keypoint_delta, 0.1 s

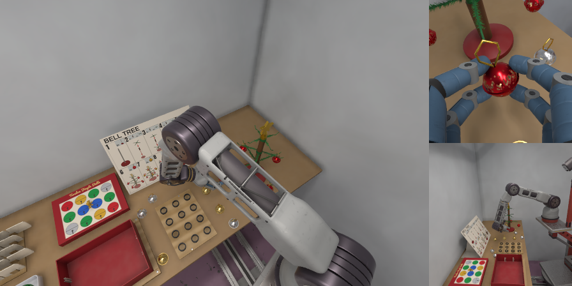R 36 835 475, 84 50 21, 15 15 -98, 19, tips 19 -18 146, 18 17 146, -18 17 145, -18 -17 146. Base. Camera 939, 0 78 63, 100 0 0

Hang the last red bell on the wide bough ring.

R498510520512499457500496486t500506498i500490497m500490496r500511496
